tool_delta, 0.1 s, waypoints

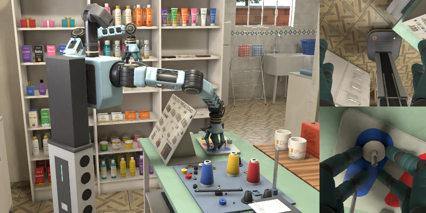R 285 639 1704, 0 100 0, -51 0 86, 26, tips 19 -19 131, 19 23 131, -19 13 129, -19 -13 129. L -169 254 2067, 0 100 0, 77 0 -64, 112, tips 19 66 131, 19 -66 131, -19 -66 131, -19 66 131. Base. Camera 672, 0 24 97, 100 1 0

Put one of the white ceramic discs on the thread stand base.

R500500500500500500506t500496500i500503500m500504500r500496500 L500500500500500500500 B500500500
